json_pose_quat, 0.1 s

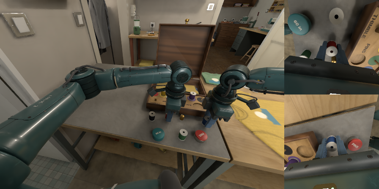R 446 -187 32, 0 1 -100, -100 0 0, 26. L 444 -31 31, 0 1 -100, 100 -1 0, 27. Base. Head 12 38. Camera 114 18 394, 77 16 -61, 21 -98 0
{"right": {"position": [0.446, -0.187, 0.032], "rotation": [0.005, -0.705, 0.709, 0.002], "gripper": 0.026}, "left": {"position": [0.444, -0.031, 0.031], "rotation": [0.002, -0.712, -0.702, -0.004], "gripper": 0.027}, "base": [0.000, 0.000, 0.000], "head": [0.208, 0.662]}

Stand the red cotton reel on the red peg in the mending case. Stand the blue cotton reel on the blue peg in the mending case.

{"right": {"position": [0.446, -0.187, 0.049], "gripper": 0.023}, "left": {"position": [0.444, -0.031, 0.048], "gripper": 0.024}}
